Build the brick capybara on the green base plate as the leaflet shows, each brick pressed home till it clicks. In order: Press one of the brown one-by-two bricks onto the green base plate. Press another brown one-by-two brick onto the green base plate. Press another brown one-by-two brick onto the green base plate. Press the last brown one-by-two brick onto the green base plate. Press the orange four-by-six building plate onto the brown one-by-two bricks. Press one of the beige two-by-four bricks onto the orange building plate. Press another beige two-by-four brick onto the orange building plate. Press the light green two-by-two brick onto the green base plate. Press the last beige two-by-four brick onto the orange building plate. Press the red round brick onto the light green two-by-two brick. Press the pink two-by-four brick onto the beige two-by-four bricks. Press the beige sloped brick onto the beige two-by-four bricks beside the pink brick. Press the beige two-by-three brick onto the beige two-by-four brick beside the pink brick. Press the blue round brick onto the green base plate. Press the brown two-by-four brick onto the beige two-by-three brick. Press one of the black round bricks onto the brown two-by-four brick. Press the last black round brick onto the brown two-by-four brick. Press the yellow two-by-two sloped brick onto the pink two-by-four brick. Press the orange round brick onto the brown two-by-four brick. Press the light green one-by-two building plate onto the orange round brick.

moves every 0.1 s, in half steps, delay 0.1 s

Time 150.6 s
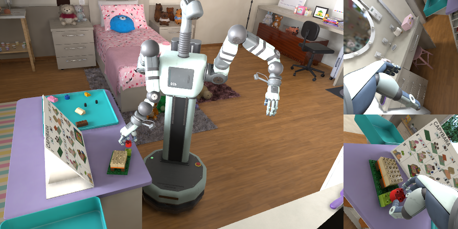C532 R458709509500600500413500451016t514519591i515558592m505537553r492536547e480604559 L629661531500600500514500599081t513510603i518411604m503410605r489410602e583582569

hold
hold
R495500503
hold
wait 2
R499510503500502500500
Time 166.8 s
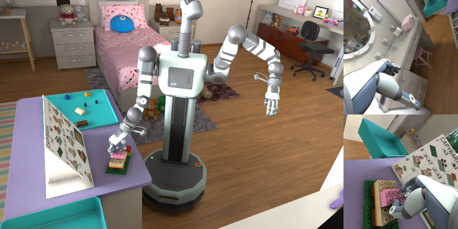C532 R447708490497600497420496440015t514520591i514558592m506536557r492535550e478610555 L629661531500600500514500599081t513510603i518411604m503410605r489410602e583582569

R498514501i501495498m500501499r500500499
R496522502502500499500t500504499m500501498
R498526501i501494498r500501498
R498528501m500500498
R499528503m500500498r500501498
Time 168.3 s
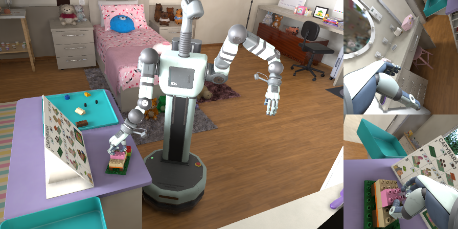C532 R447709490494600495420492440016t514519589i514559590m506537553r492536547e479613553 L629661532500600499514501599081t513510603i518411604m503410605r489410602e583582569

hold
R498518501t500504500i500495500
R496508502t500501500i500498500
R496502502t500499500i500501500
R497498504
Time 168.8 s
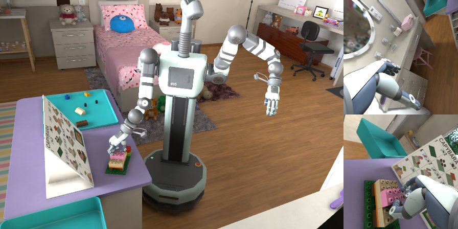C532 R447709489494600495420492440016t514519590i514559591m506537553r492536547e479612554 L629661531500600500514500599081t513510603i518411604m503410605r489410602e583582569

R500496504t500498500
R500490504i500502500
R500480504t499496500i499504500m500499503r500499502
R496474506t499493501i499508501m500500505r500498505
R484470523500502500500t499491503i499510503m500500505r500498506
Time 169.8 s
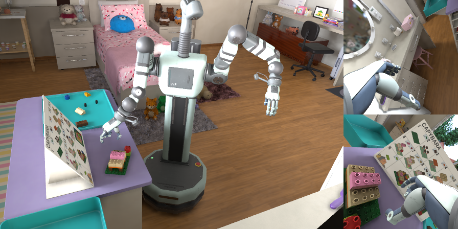C532 R435701508495600497412494453046t513500602i513579602m506537562r492534555e474601561 L629661531500600500514500599081t513510603i518411604m503410605r489410602e583582569

R427504608502540499500
R428504605499538498500
R428504605499538498500t500499500
R427504608501538497500
R427504608501538497500
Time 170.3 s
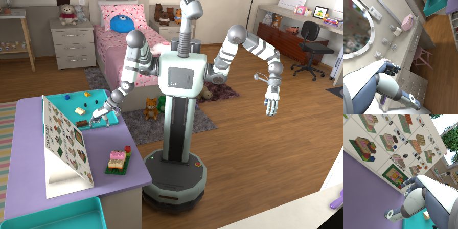C532 R415703537496600499401496488047t513499603i512580603m506537562r492534555e463595567 L629661531500600500514500599081t513510603i518411604m503410605r489410602e583582569

R428504605500538500500
R428504605500538500500
R428504605499538498500
R429504607499540498500
R429504607499538498500
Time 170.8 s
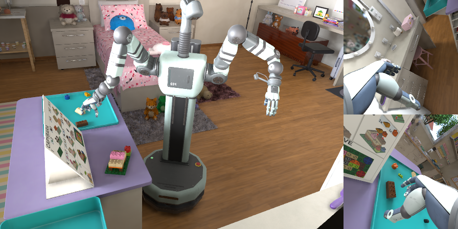C532 R396704567498600500403498525048t513498603i512580603m506537562r492534555e446594574 L629661531500600500514500599081t513510603i518411604m503410605r489410602e583582569

R428504605499538498500
R430506604499538498500
R436514594500532500500
R446524581500524500500
R460532561500514500500
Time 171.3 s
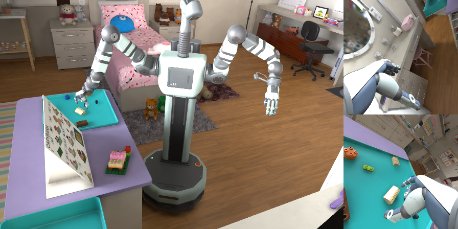C532 R377708594500600500417500556048t513498603i512580603m506537562r492534555e429596586 L629661531500600500514500599081t513510603i518411604m503410605r489410602e583582569

R476538538500506500500
R489532519
R496522506
R501510502
hold
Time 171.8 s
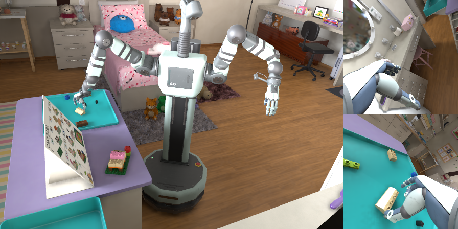C532 R372716602500600500420500560048t513498603i512580603m506537562r492534555e420604588 L628661531500600500514500599081t513510603i518411604m503410605r489410602e583582569

hold
hold
hold
R504498500
hold
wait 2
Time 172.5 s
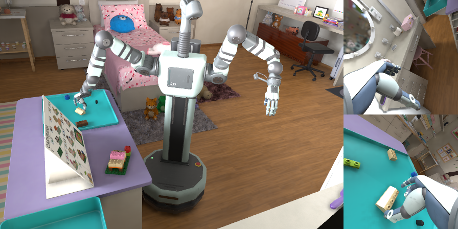C532 R373716602500600500420500560048t513498603i512580603m506537562r492534555e420604587 L629661531500600500514500599081t513510603i518411604m503410605r489410602e583582569

R500506500500502500500
R502514499
R502520499
R499524498
R500520500
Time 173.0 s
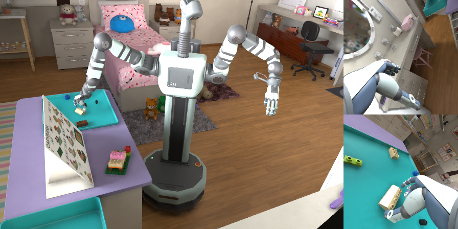C532 R373720601500600500420500561048t513498603i512580603m506537562r492534555e419607586 L629661531500600500514500599081t513510603i518411604m503410605r489410602e583582569

R501512502
hold
hold
hold
Rt500503496i500496496
Rt500505494i500494494
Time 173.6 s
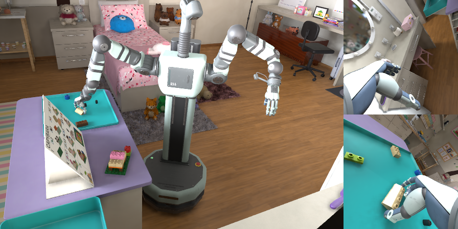C532 R373722601500600500420500561047t513499603i512580603m506537562r492534555e417609586 L629661531500600500514500599081t513510603i518411604m503410605r489410602e583582569

Ri500495494
Rt500504496
Rt500504502i500496502m500500499
Rt500508503i501491503m500500497r500500497
Rt500511502i501487501
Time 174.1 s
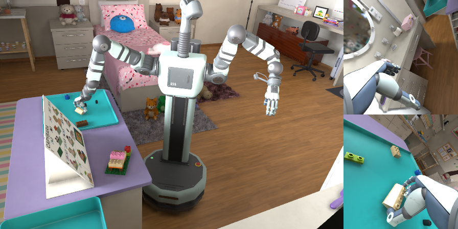C532 R373722601500600500420500561041t513503599i512576599m506537562r492534555e417609586 L629661531500600500514500599081t513510603i518411604m503410605r489410602e583582569

Ri501488500m500500497
R501492502t501512499i501488498m500500497r500500498
R501480502r500500498
R503460501m500500497r500500498
R505436497i501489499r500500498
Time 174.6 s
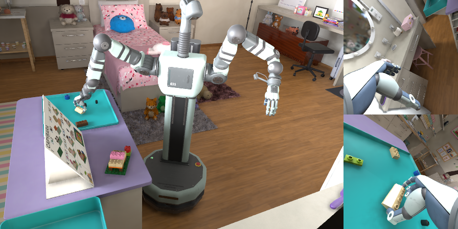C532 R372719601500600500420500561040t513504600i513574599m506537557r492534551e418608586 L628661531500600500514500599081t513510603i518411604m503410605r489410602e583582569

R518426478500498500500
R536430450500494500500i501488499m500500498r500501498
R551448425500490500500
R560472407500486500500
R565488398502484499500m500501498r500501499
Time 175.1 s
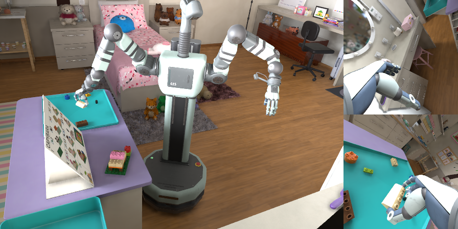C532 R381702588500600499417500556040t513504599i513575599m506537554r492535548e432594585 L629661531500600500514500599081t513510603i518411604m503410605r489410602e583582569

R566492396500484500500
R568494397500484500500
R568494397500484500500
R566496398499484498500
R566496396499484498500
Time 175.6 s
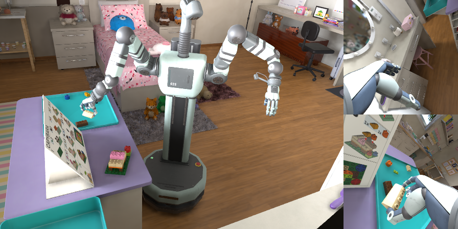C532 R399700558499600500409499542040t513503599i513574599m506538552r492536548e450594573 L629661531500600500514500599081t513510603i518411604m503410605r489410602e583582569

R566496396500484500500
R566496398500484500500
R566498398499484498500
R566498398499484498500
R566498398499482498500
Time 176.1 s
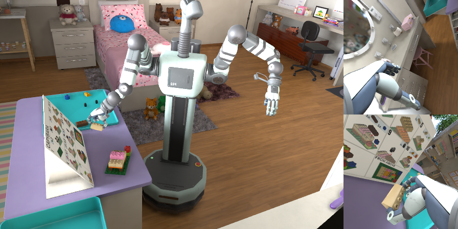C532 R418699528500600500404500528040t513503599i513574599m506538552r492536548e465599563 L629661531500600500514500599081t513510603i518411604m503410605r489410602e583582569

R566500396498482501500
R566500396498484501500
R566500398499484498500
R562502402499486498500
R555502412500490500500
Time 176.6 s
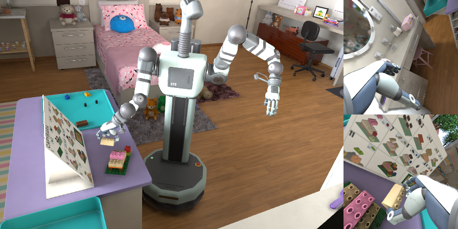C532 R436699499500600501401500512040t513503599i513574599m506538552r492536548e478611554 L629661531500600500514500599081t513510603i518411604m503410605r489410602e583582569

R547504427497492499500
R536506441497494499500
R525508459
R515512480
R506508493
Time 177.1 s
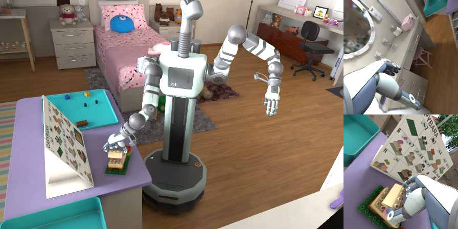C532 R447701482500600500400500507040t513503599i513574599m506538552r492536548e485629548 L629661531500600500514500599081t513510603i518411604m503410605r489410602e583582569

hold
hold
hold
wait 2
R495500503
R493500503t499512499r500500499
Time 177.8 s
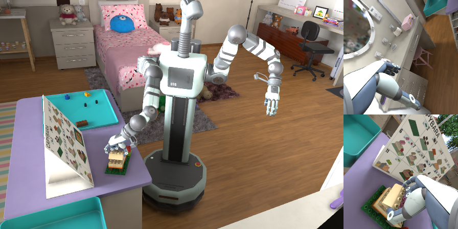C532 R447702481500600500400500507040t513503599i513574599m506538552r492536548e485631547 L629661531500600500514500599081t513510603i518411604m503411605r489410602e583582569

hold
hold
hold
R500506504
R498516505498500501500
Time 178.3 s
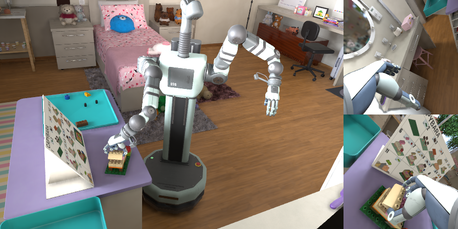C532 R447703481500600500400500507040t512504599i513575599m506538552r492536547e485631547 L629661531500600500514500599081t513510603i518411604m503410605r489410602e583582569

R497524504
R497524504
R498518505
R499508507
R498502505
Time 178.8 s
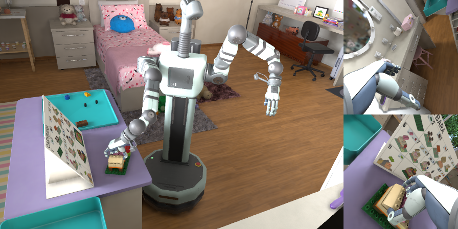C532 R447708481499600500400499507040t512504599i513575599m506538552r492536547e485634547 L629661531500600500514500599081t513510603i518411604m503410605r489410602e583582569

Rt501511500
R497502504
hold
R499500503
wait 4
R502500504
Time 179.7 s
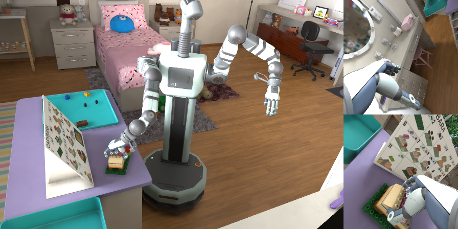C532 R447709482499600499400499507040t512503599i513574599m506538552r492536547e485634546 L629661531500600500514500599081t513510603i518411604m503410605r489410602e583582569

hold
hold
hold
R499504503t502520498i501481497m500500501r500500501
R499506503t503528495i503473494
R499510503t503529495i503473494
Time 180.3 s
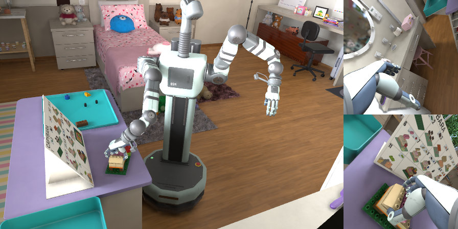C532 R447709482499600499400499507040t512504599i512574599m506538553r492536547e485634546 L629661531500600500514500599081t513510603i518411604m503410605r489410602e583582569

R497516504500502500500
R497518504i503473493r500500499
R497522504m500500499
R497522504
R497522504
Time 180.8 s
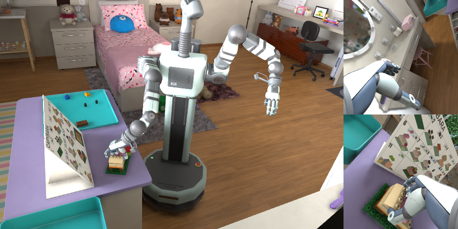C532 R447710482499600498400499508039t512504599i512574598m506538553r492536547e485636546 L629661532500600500514500599081t513510603i518411604m503410605r489410602e583582569

hold
hold
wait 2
Re493524494
R500520504
Rt503523498i503479497e491528495
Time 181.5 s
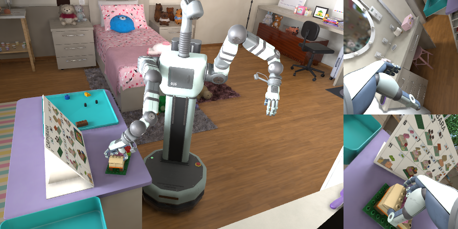C532 R447710481499600498400499508039t511503598i512573597m506538552r492536547e484637546 L629661531500600500514500599081t513510603i518411604m503410605r489410602e583582569

R502512504t501509500i501492500
R502504504t500500501i500500501
R502500504t500499501i500500501
R502496504t500499502i500500502
Rt500499502i500500502
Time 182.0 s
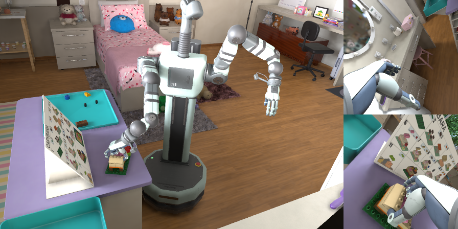C532 R447710481499600499400499508042t511502598i512575598m506538552r492536547e483638545 L629661531500600500514500599081t513510603i518411604m503410605r489410602e583582569

R500496504t500498504i500501505
R500490504t500498504
R499480503t500499502
R504474503i500499500
R510472502t500501499
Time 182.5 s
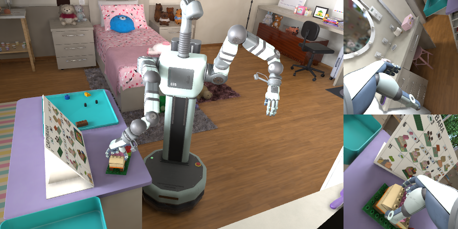C532 R448708481499600499400499508046t511499603i512577603m506538552r492536547e483637546 L629661531500600500514500599081t513510603i518411604m503410605r489410602e583582569

R529480500
R543494497502500499500t501500499i500502500m500499504r500499504
R539506497t501499500i500503500m500498506r500498505
R526510499m500499507r500498506
R512512501499500498500m500500505r500499505
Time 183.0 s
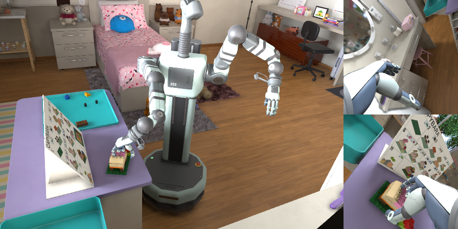C532 R456704480499600500400499508045t512500602i512578603m506537556r492535550e489638547 L629661531500600500514500599081t513510603i518411604m503411605r489410602e583582569

R499512503m500500504
R495516504499500498500
R498524505500500496500i501501500
R498528505
R495534504504500494500
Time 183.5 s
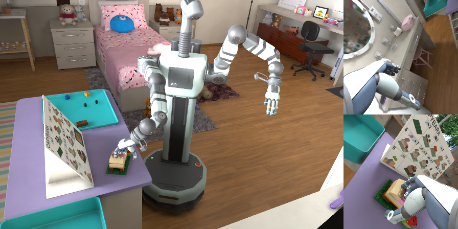C532 R458706480499600498400500508046t512499602i512580602m506536562r492534555e489640546 L629661532500600500514500599081t513510603i518411604m503410605r489410602e583582569

R495532504
R496534506503500492500i501499502
Ri502499502
R496530506
R496522506i502499502
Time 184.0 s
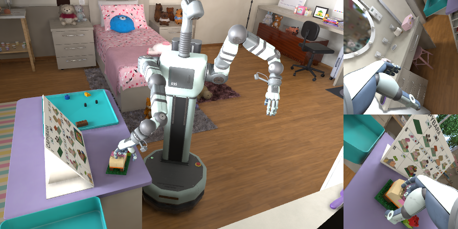C532 R458707479499600498400499508046t512499602i512580602m506536562r492534555e489642546 L629661532500600500514500599081t513510603i518411604m503410605r489410602e583582569

R498512505504500494500i502499502
R498502505505500496500
R498494505503500496500
R497486504
R497478504
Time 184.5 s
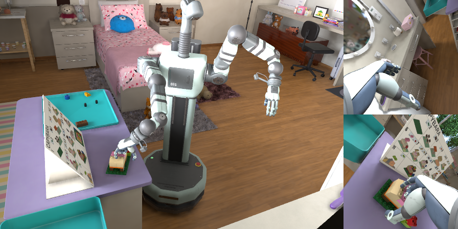C532 R457706480499600500400499508046t512499602i514579604m506536562r492534555e490641547 L629661531500600500514500599081t513510603i518411604m503410605r489410602e583582569

R500482504i499501499r500500501
hold
hold
R497500504
hold
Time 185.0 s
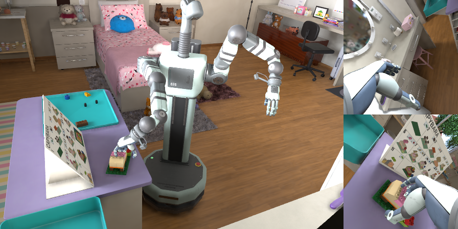C532 R458703480500600500400500508046t512499602i513580603m506536562r492534556e489639547 L629661531500600500514500599081t513510603i518411604m503410605r489410602e583582569

Re497512499
Re496520497
Re496524497
R502504504
R505508502
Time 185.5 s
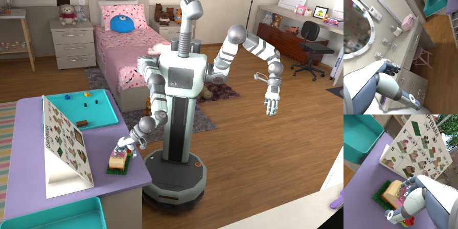C532 R458703480500600500400500508046t512499602i513580603m506536562r492534556e489641546 L629661531500600500514500599081t513510603i518411604m503410605r489410602e583582569

R507508501
R505508502
R504510503
R500512504
R497516504499500498500
